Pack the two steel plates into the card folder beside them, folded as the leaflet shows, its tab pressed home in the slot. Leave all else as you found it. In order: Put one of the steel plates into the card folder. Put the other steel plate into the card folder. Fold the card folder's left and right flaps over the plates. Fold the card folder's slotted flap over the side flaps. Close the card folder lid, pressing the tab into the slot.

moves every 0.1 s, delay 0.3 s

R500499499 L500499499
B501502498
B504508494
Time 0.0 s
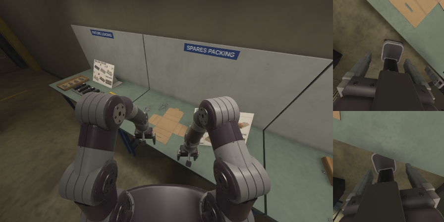C544 R534681327500600500600500500094e538557306 L469660343500600501600500499094e461549300

B509517489
B513526483
B517533477
B522540471
B526547467
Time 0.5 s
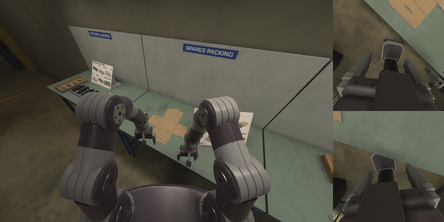C544 R533681327500600501600500499094e537557307 L468659343500600501600500499094e461549300

B528553464
B531557460
B533560457
B534562456
B535564455
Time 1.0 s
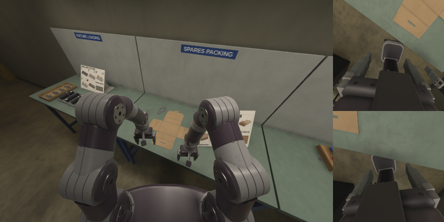C544 R534681327500600500600500499094e539557306 L469660343500600500600500499094e463549298

B535564455
B535563456
B533560458
B531557460
B528551464
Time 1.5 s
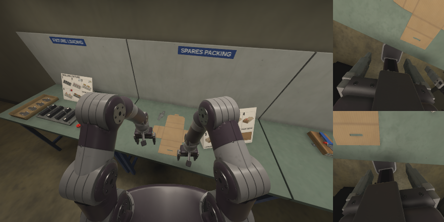C544 R534681327500600500600500500094e538557306 L469660343500600500600500499094e462549300

B525546468
B521540472
B517533477
B513525482
B509516488
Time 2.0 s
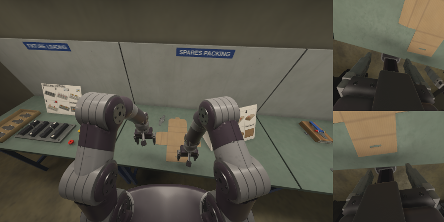C544 R534681327500600500600500500094e540557305 L470660343500600500600500499094e464549298

B504508495
hold
hold
hold
hold
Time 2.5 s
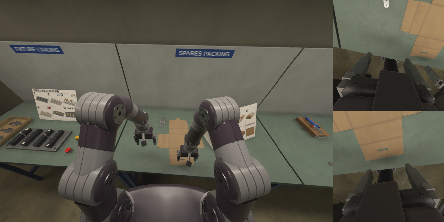C545 R534681326500600500600500499094e539557305 L470660342500600500600500499094e463549299

hold
R503502505 L501502505501501500500
R508505510 L503505511503501500496
R515509520500500501500 L507511523505502499500
R520513529500500502500 L509516534507504499493
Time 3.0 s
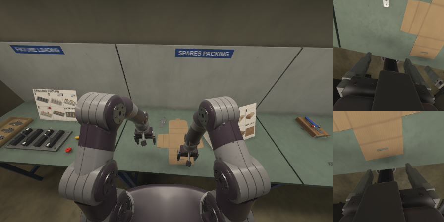C544 R534681327500600500600500500094e538557306 L469660343500600500600500499094e462549300

R524517536 L511520542509505499500
R525518539501500501500 L512521546510505498497
R526518539501500501500 L512522548511505498500
R526518538501500502500 L512522548511505498496
R526518538 L513522548511505498500
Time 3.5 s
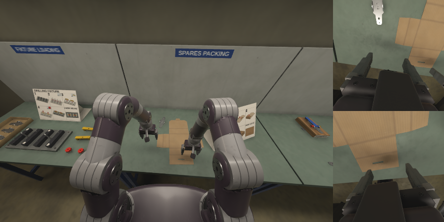C544 R543688341498600500600502500094e544564315 L473668359502599511600499493084e463556309

R526518539501500501500 L513522548512505498497
R525517537500500501500 L512521549512505499500
R523515534500500501500 L512521549512505499497
R517511526 L512521548511505498500
R511507516 L512521547511505498497
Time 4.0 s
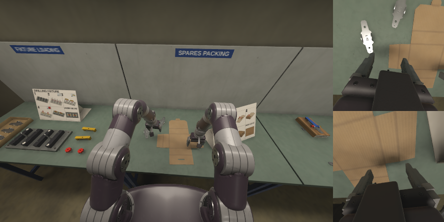C544 R557698361495600499600505499094e554578326 L479680385507596528599498484077e466571322

R504502507502500500500 L511519544511505498500
R501499502 L510517538510504498500
L507512528508503499500
L504507518505502499500
L502502508503501499500
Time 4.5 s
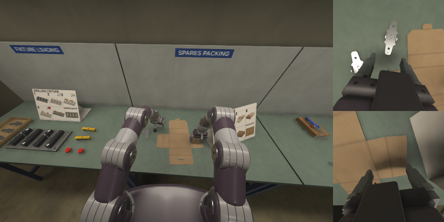C545 R564703370493600500600507499094e560588330 L486691409512590543597499475071e469591332

hold
L500498500
hold
hold
hold
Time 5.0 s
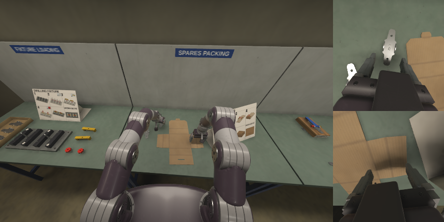C544 R564703370494600500600506499094e560588330 L487694416514587548596500473071e469600335

hold
hold
R499498498 L499498498
L499498497
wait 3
R503502501 L501502504
R506506503 L502505509
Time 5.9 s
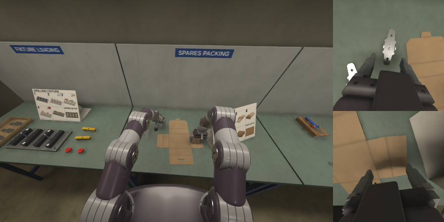C544 R564702370494600500600506499094e560587330 L487693415514587548596500473071e469600335

R507510505 L505511515
R507513504 L507516520
R505511502 L506519520501501500500
R502507500500500500500 L504519516501501500500
R499503499 L502515510
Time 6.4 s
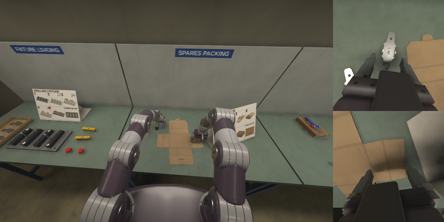C544 R566705372493600500600507499094e561591331 L489696419514587548596500473071e469606336

L501511505
L500505502
hold
hold
L499499498500500500460
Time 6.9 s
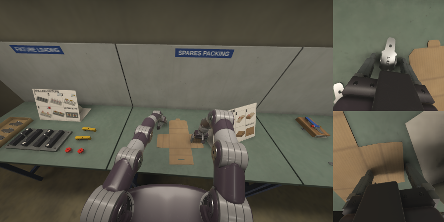C544 R567708372494600500600506500094e562594332 L491705427514587547596500472071e470629336

L499499498500500500460
L500498498501500500460
L500498498501500500490
L500498498500500500490
L499499498500500500490
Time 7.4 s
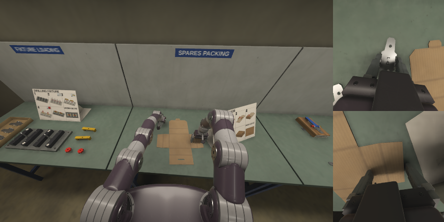C544 R567708372494600500600506499094e562594332 L491705428514587548596500472046e470632336

hold
hold
hold
L499498498
L499497497500501499500
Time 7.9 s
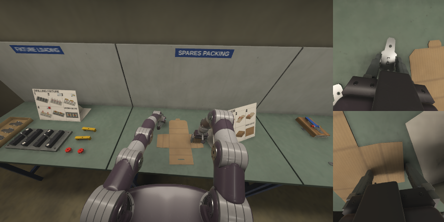C544 R567708372494600500600506499094e562594332 L491705428514587548596500472046e470632336

L499495496500503499500
R498500498500500501493 L499490493500507500500
R497500498 L499484490500512500500
R495500498500500501483 L499479487500516500500
R493500499 L499478485500518500500
R492500499500500501486 L502480482499519500500
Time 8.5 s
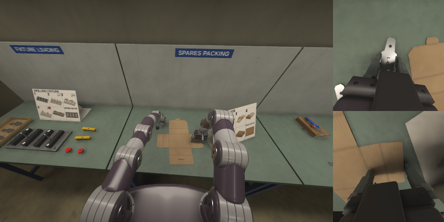C544 R567708372494600500600506499087e562594332 L491703426518586547594500465046e469626337

R491500499 L505483480499520500500
R492499499500500501486 L510487479499520500500
R492499499 L514491477500520499500
R494499499500500501493 L517495475500520499500
R495499498 L520497473499520499500
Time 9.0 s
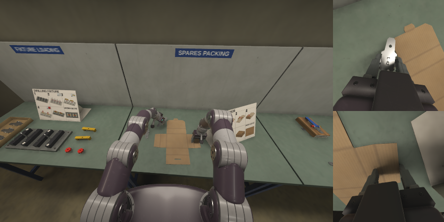C544 R564709372493600500600507499048e560594332 L492694418531587539577501437046e466610337

R498499500 L521498472499520500500
R502499503 L522499472500520500500
R503499509 L521498473500520500500
R502499515 L521499473499520499500
R500499520 L521499472499520499500
